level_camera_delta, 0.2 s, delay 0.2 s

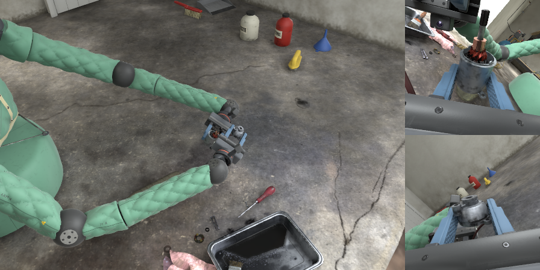R 116 866 981, 44 -6 90, 81 45 -36, 47. L 10 922 997, -41 4 -91, -82 -45 35, 45. Camera 1093, -1 67 75, 100 2 0

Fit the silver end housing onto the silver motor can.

R482479501500497500490 L500499500500500500490
